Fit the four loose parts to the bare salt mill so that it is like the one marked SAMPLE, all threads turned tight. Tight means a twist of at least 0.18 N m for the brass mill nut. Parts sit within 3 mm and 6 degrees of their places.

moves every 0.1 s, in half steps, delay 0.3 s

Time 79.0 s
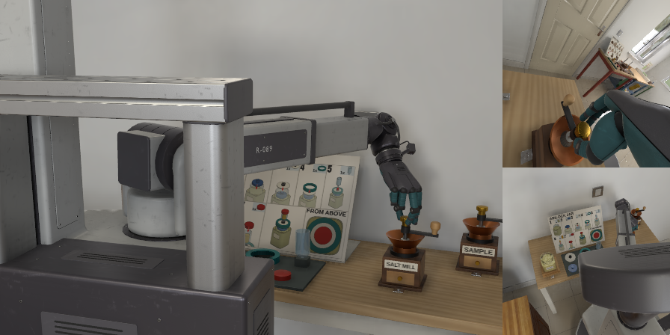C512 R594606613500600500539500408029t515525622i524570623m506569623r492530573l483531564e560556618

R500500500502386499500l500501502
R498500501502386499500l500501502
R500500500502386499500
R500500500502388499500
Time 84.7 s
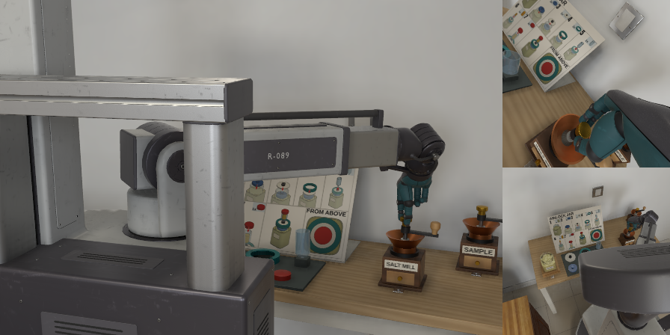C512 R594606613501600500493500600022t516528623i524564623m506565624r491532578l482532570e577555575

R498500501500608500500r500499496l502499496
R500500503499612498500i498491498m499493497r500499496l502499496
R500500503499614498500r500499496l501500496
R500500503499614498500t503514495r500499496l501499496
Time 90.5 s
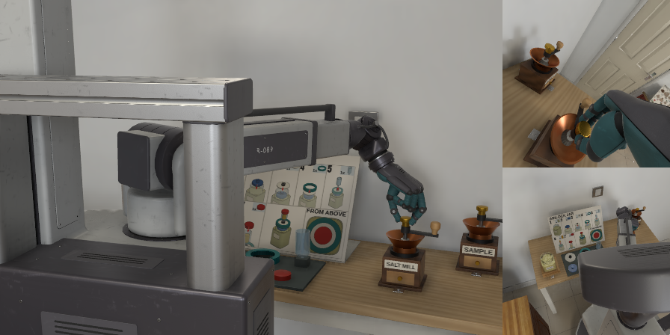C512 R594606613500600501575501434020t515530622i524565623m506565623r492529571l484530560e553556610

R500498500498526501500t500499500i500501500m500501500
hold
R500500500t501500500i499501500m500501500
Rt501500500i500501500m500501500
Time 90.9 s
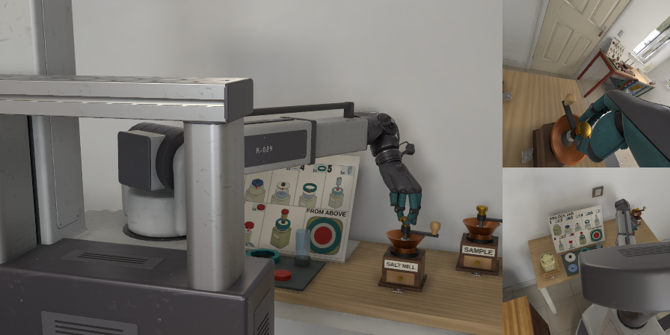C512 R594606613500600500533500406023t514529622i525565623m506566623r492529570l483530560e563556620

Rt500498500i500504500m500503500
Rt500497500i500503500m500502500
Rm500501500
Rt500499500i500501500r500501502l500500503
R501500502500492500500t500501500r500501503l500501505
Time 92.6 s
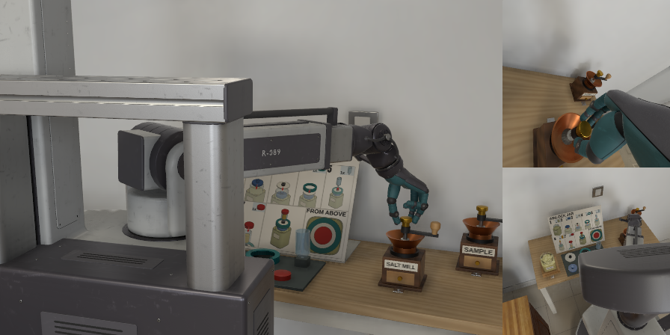C512 R593607613499600498585501553028t515526622i524569623m506569623r492531578l482533570e552556582

R501498502504388502500t500506499i500498500m500495500
R502498503504394502500
R502500503502432503500t500499500m500495500
R501500502501474502500t500499500i500498501m500501500
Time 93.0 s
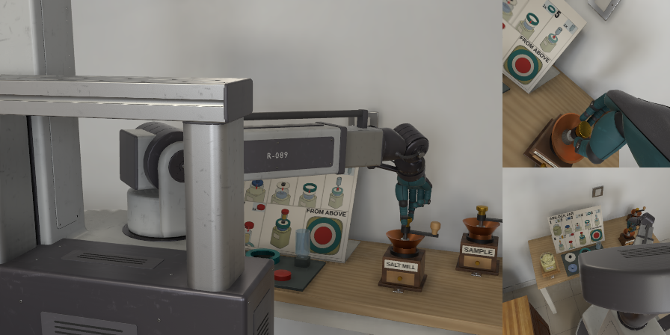C512 R593606613501600499518501598025t515528622i524569623m506567623r492531578l482533570e569556574

Ri500498501
Ri500496500
R501500502500508503500i500493499
R501500502498546501500t500502499i499497499m500498499
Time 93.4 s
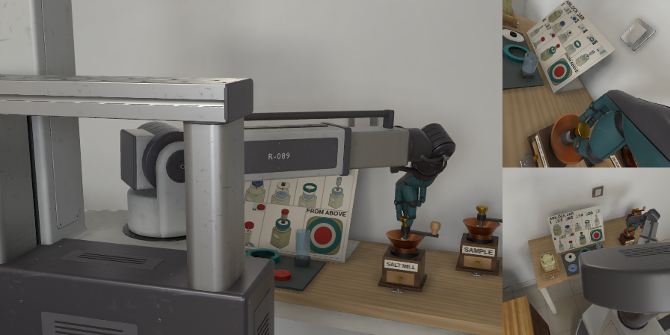C512 R594606613501600500488500599025t515527622i524566623m506567623r492531578l482533570e578556575

R501500502499588498500t500507498i499496499m500496499r500499498l501500499
R498500501499610498500t501511497i498494499m500495498r500499496l501499496
R498500501499612498500t501511497i499492498m500495498l502499496
R498500501500612497500t502511497m500494498r500499496l502499496
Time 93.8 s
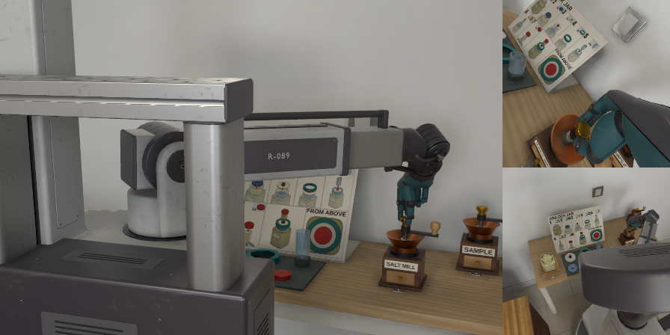C512 R594606613500600499521501598023t515528622i524565623m506566623r492531578l482533570e569556574

R498500501500614497500t502512497i498490498r500499496l501499496
R500498503499614498500t503513496m500493498r500499496l501499496
R500498503498614497500i498489498r500499496l501499496
R501500502496614498500r500499496l501500496
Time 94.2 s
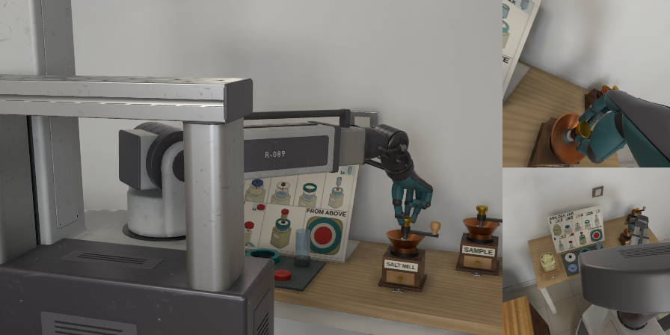C512 R594607613499600500586501550020t514530621i525565623m506565622r492530574l483531564e552556581

R501500502496612498500r500499496
R501498502496612498500t502514496r500499496l500500498
R500498503497612500500i498491498r500499496l500500498
R500498503497614500500
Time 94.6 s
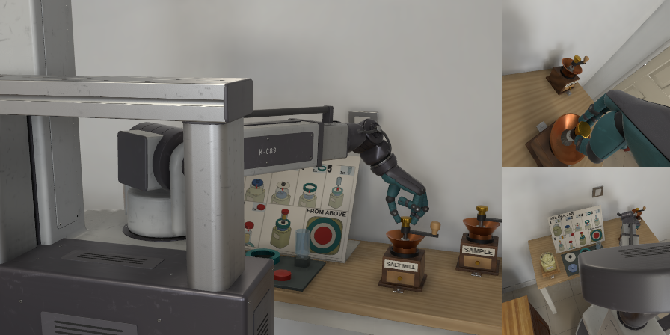C512 R594607613499600501595501470020t515529622i525563623m506564622r492529569l484531559e548556600

R500498503497606500500t502511497i498494499m500496499r500500498
R500498503498566501500t501504499i499498499m500498499r500500501l500500501
R498498501497526502500t501500500i501500500m500500499
Rt501499500i501500500m500500499
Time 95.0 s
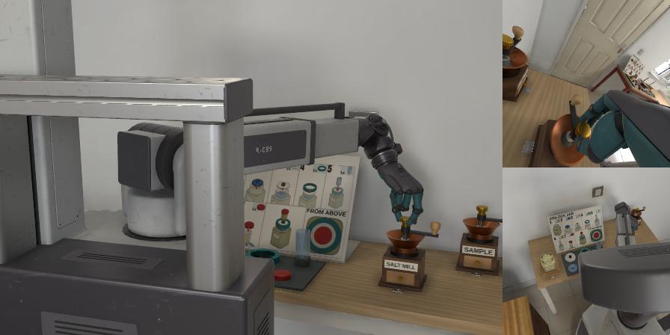C512 R594607613501600501544500410020t514529622i525563623m506565623r492528566l484530557e560556618

Rt501499500i500501500m500501500
R500500503500500500500t500499500i499501500m500501500
Rt500497500i499503500m500503500
hold
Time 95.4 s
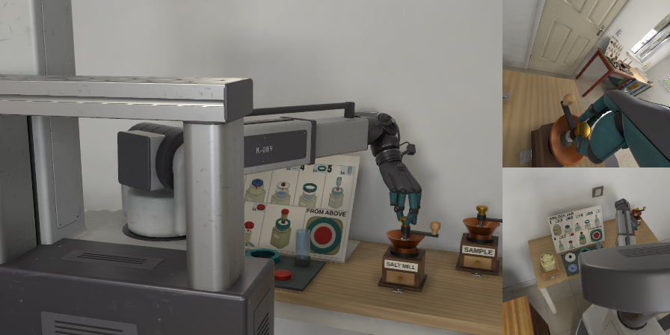C512 R594606613500600500534500406024t515527622i525565623m507566622r492528568l483530558e563556620

Rt500499500i500502500
hold
R500500500500492500500t500501500i500502500r500501503l500500502
R500500500500454500500i499502500r499502505l499501508
R501500502500412500500i499501500r500501505
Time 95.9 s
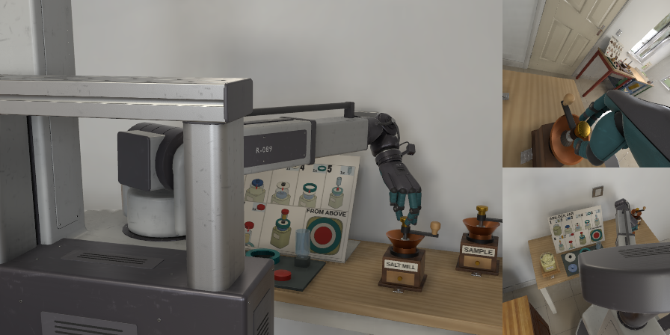C512 R594606613500600500534500406029t515525622i525568623m507569622r492528568l483530558e563556620

R500500500500392500500r499502505
R500500500500388500500m500500501r500501503
R500498500502388499500r500501503l500501502
R498498501503386500500r500501503l500501502
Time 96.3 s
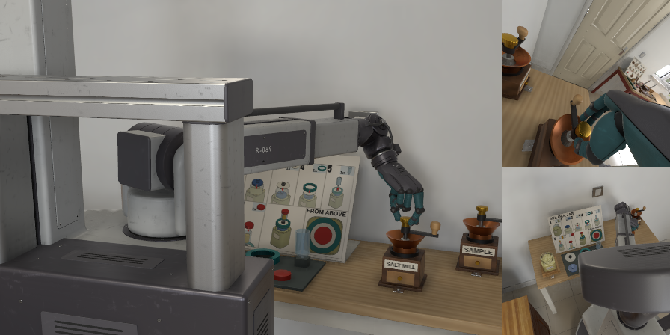C512 R594607613499600500577500436029t515525622i524570623m507569622r492530574l482531565e553556610

R499500498502386499500l500501505
R500500500503386498500
R502498499503386500500
R503498500503388500500
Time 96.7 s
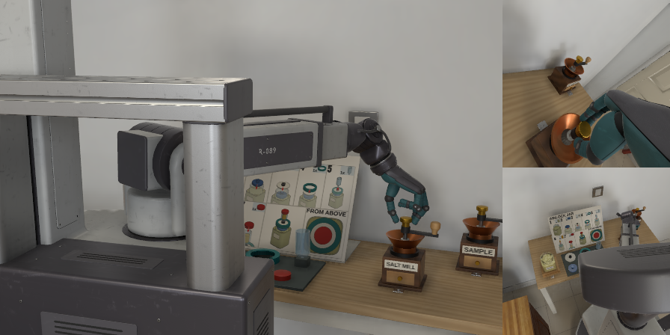C512 R593607613499600499599501514029t515525622i524569623m507569623r492531577l482532568e548556590

R503498500504388499500
R503498500503388500500t500502500i500495500m500497500
R502498503504388502500t500506500i500492500m500494500
R502498503504392502500i500492499m500494500
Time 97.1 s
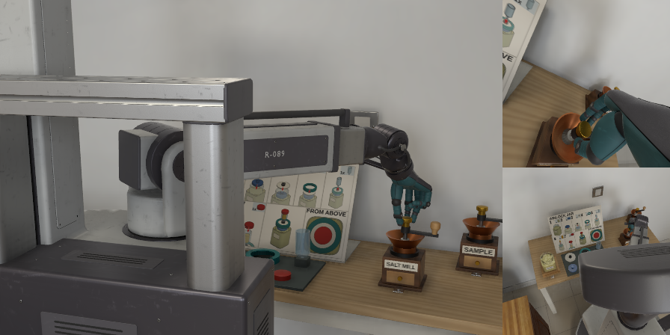C512 R593607613500600498556501583029t515525622i524569623m507569623r491531578l482532570e559556576

R503500500502432503500t500501500i500493499m500499500
R501500502501484502500t500506498i499497499m500497498r500500499l501500500
R500500500498542501500t501512496i498494499m500494497r500499496l501499497
R500500500498588501500t501515495i498493499m499493497l501499496
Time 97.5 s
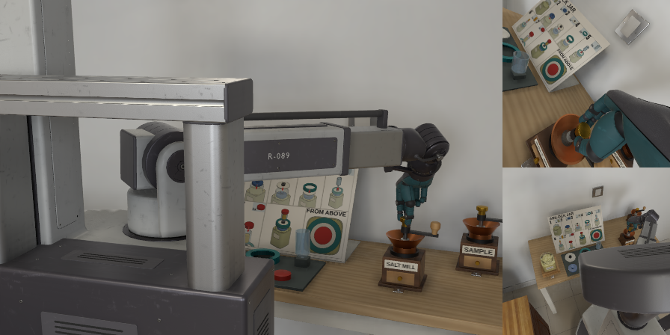C512 R594606613501600500490500600022t515527623i524564623m507565624r492531578l482532570e577556575

R500500500500610500500t502512496i499494499m499494498r500499496l502499496
R498500501499612498500t502513496i499493499m500493498r500499496l502499496
R500500500499612498500t502514495i499492498m500492497r500499496l501500496
R498500501500614497500i498491498r500499496l501499496
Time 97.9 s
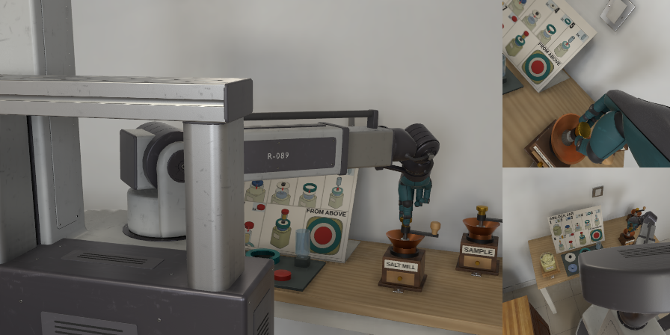C512 R594607613499600499541501591020t514529622i524564623m506565623r492531575l483531566e564556575

R498500501498612497500r500499496l501499496
R500500503498612497500i498490498r500499496l501500497
R501498502499614498500t502513496r500499496
R501498502497614500500r500499496l500501498
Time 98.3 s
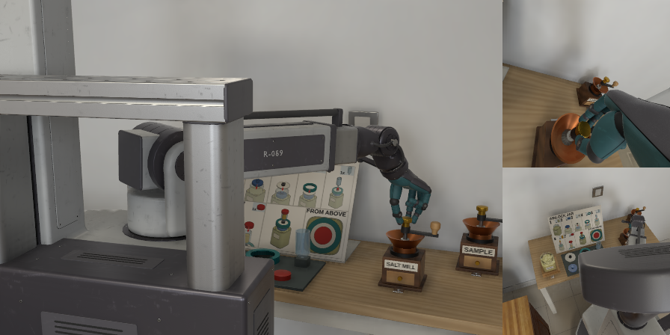C512 R593607613499600500595501531020t515530621i524565623m506565623r492529571l484530561e549556585

R501498502496614501500
R498498501497614500500t502515495r500500496l500501498
R498498501497612500500
R500498503496604501500t502512496i499494498m500495498r500500498
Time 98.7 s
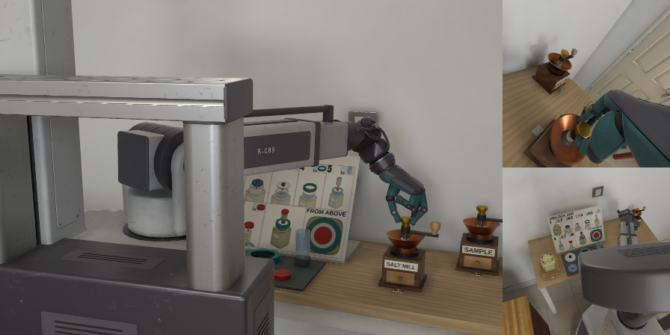C512 R594607613500600501587501451020t514529622i524563623m506564623r492528567l484531558e550556605

R500498503497566502500t500504499i499498500m500498500r500500501l500500501
R498498501498526501500t500499500i500501500m500501500
hold
Rt501499500i500501500m500501499
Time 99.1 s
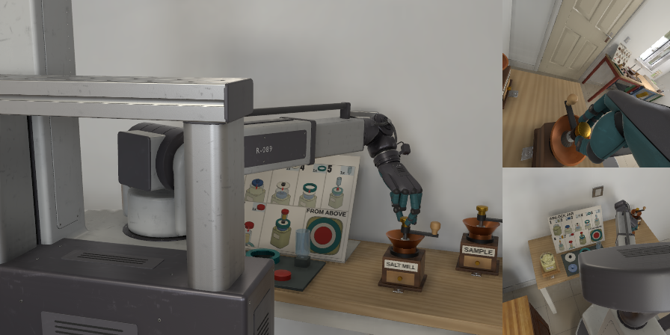C512 R594607613501600500536500407021t514529622i525563623m506565623r492528565l483531556e562556620

hold
Rt500497500i500503500m500503500
Ri500504500
Rt500498500
Rt500501500i499502499r500500503l500500502
Rt501501500r499501506l500499506
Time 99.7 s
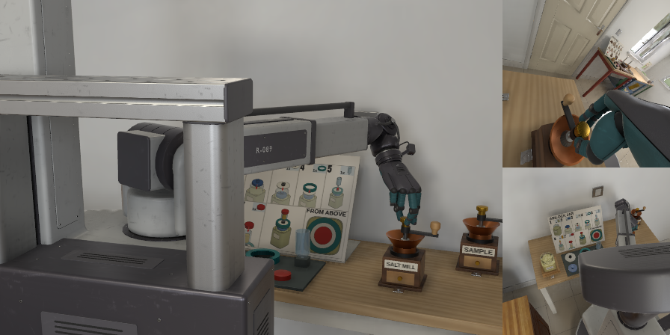C512 R593606613500600500533500406028t514525622i525568624m506568623r492528567l483531557e563556620

Rl499501510
Rr499502507l499501509
Rr500502505
Rr500501503l500501504
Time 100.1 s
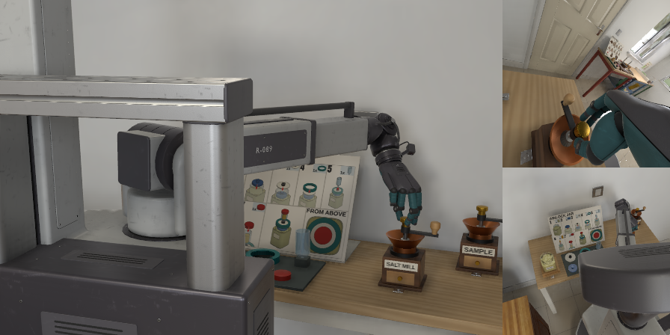C512 R593606613500600500533500406029t515525622i524569623m506569623r491529572l483531563e563556620

R501500502500492500500r500501502
R501500502500456500500l500501502
R500502500500418500500
R499500498500400500500
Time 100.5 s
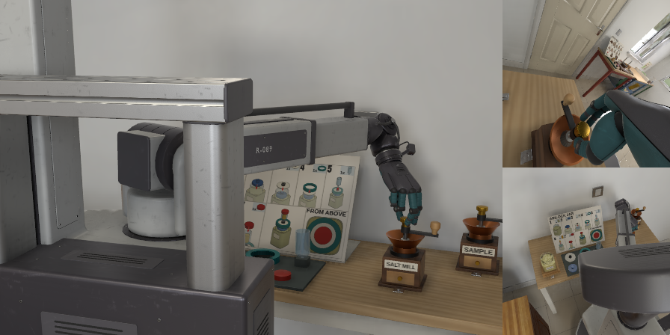C512 R594606613500600500536500407029t515525622i524569623m506569623r491531578l482532569e562556620

R500498500500394500500l500500501
R498498501500394500500
R498500501502394499500
R500500500502394499500
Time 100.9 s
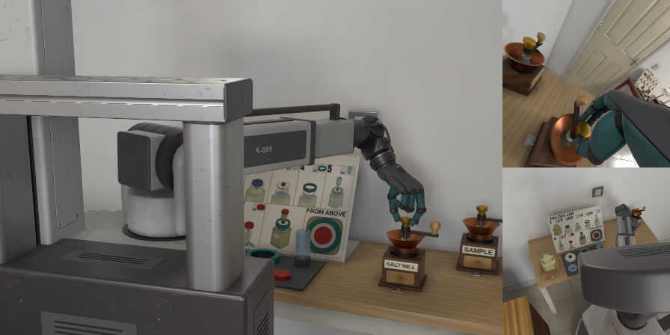C512 R594606613499600500586500449029t515525622i524569623m506569623r491531578l482532570e551556606

R500500500502394499500
R500500500503394500500
R503498500503394500500
R503498500504394499500
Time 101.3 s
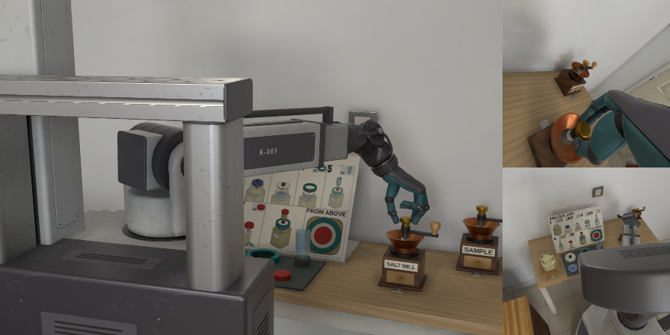C512 R593607613499600498597501525029t515525622i524570623m506569623r491531579l482532570e548556588

R503498500503394500500
R501498502503394500500
R502498503504394502500t500502500i500501500m500498500
R501500502502394503500t500505500i500498500m500495500
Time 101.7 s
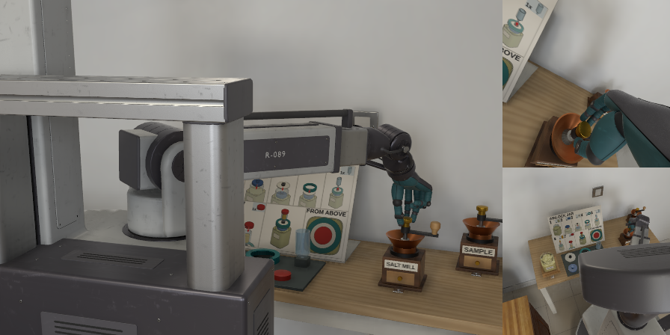C512 R593607613500600498551501586029t515525622i524570623m506569623r491531579l482532570e560556576

R501500502501400502500t500505500m500495500
R501500502501438502500t499500500m500498500
R501500502500484503500t499500500i500498501m500501500
R501500502500542503500
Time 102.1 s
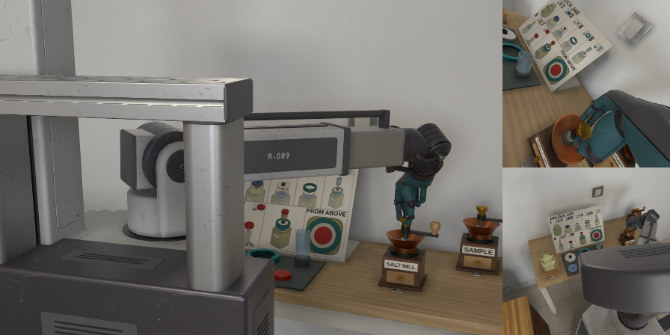C512 R593607613501600500478501598025t516527622i524568623m506566623r491531579l482532570e580556576

R500500503500588503500i500496500
R498500501500610500500i500493499
R498500501499614498500i500492499
R498498501500612497500t501505498i499497499m500497499r500500499
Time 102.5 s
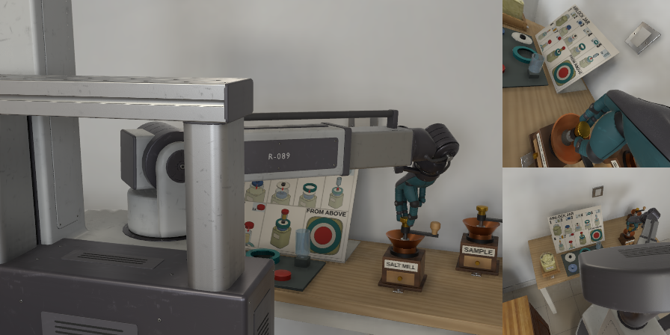C512 R594607613499600499500501600025t514527622i524566623m506567623r491531579l482532570e575556575

R501498502499612496500t501511497i498495499m500494498r500499496l501499498
R502498499498612497500t502516495i498492498m500491497l502499496
R503498500498612497500i498490498r500499496
R503498500498612497500t500513496m499491497r500499496l502500496
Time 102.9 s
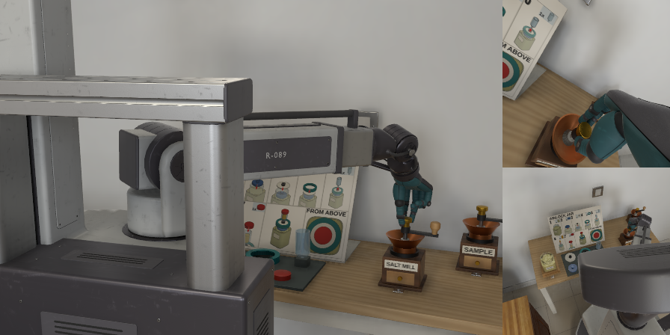C512 R593607613499600500574501567022t515529622i524564623m506567623r491531578l482532570e555556578

R502498499498612497500r500499496l501499496
R502498499498612497500r500499496l501499496
R500498500499612498500m500492497r500499496l501499496
R499498498497614500500t499514495r500499496l501500496
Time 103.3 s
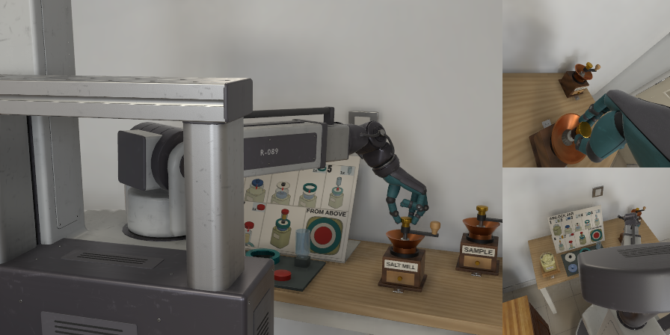C512 R594607613499600500600501491020t516530622i524564623m506566623r491530573l483531564e547556595

R499498498498612501500r500499496
R499498498498610501500i498492498r500499496l500500498
R497498500498604501500t499511497i499494499m500495498l500500499
R497498500497566502500t500504499i500498500m500498500r500501500l500500501
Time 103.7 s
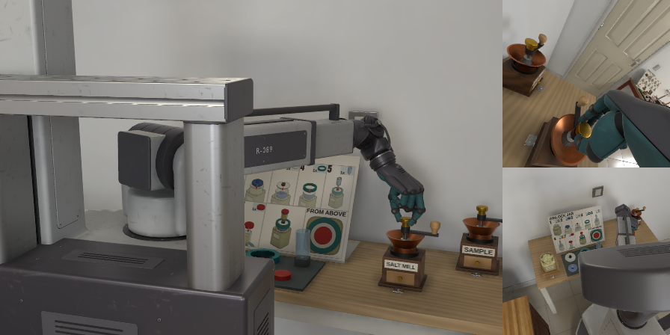C512 R594607613500600501560501420020t516529622i524563623m506565623r492529569l484530559e556556615

R497498500498524501500t501500500i500501500m500501500r500501502
Rt501499500
Ri499501500m500501500r500500501
Rt499500500i500501500m500501500
